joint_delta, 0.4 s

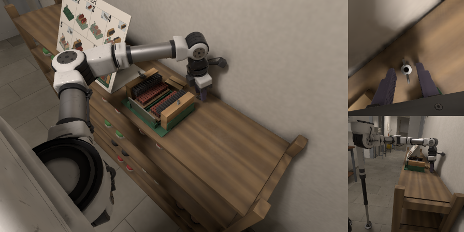R joints -65 91 85 103 89 82 167, 770 88 28, 18 -12 -98, -43 -90 3, 36. Torso joints 687. Base. Camera 265 -187 595, 48 38 -79, 66 -75 4

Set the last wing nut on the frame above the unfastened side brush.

R499492511502511490499500 B500500500
